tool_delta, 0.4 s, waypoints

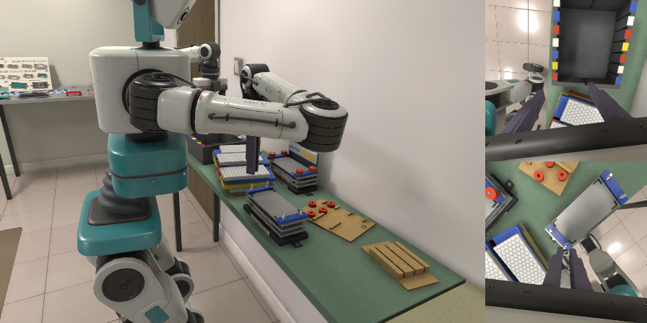R 37 361 850, 0 100 0, -41 0 -91, 14. L -117 323 1229, 0 100 0, 77 0 64, 91. Base. Camera 500, 1 37 93, 100 -2 0

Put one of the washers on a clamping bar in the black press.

R500499529500500499498 L500500500500500500500 B500500500
